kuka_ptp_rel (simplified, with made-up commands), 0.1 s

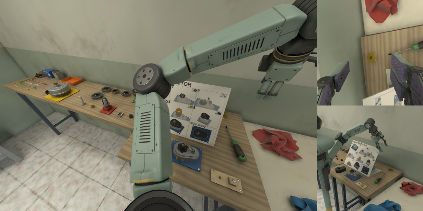R joints -9 115 58 97 84 95 25, 594 -388 1163, 36 -38 -85, -76 41 -51, 65. Torso joints 615. Base. Camera 243 1 1357, 78 1 -62, 1 -100 0

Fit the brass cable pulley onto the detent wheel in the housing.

PTP_REL {A1 -0.04, A2 0.02, A3 -0.06, A4 0.05, A5 -0.03, A6 0.02, A7 -0.03}
SET_base({forward 28.0, left -1.6, turn_left 0.02})
